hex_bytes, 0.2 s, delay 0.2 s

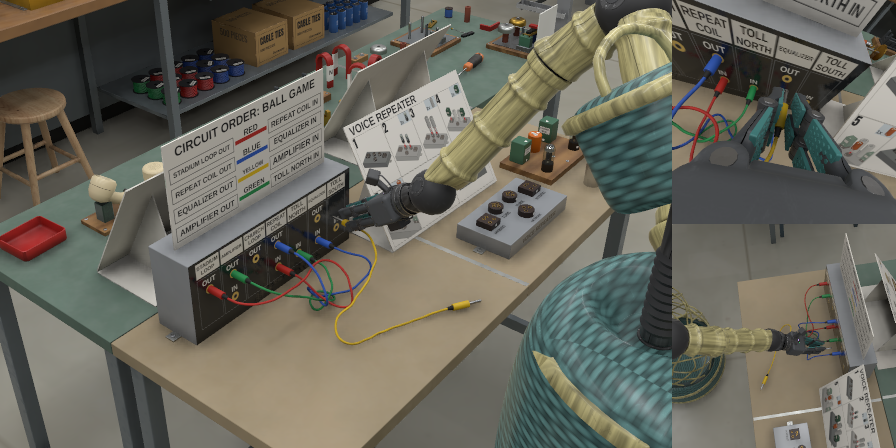R 33 981 1526, -62 58 53, 64 -1 76, 13. Camera 1139, 0 55 84, 100 0 0

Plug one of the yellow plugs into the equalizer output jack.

83280086A800800800FFF
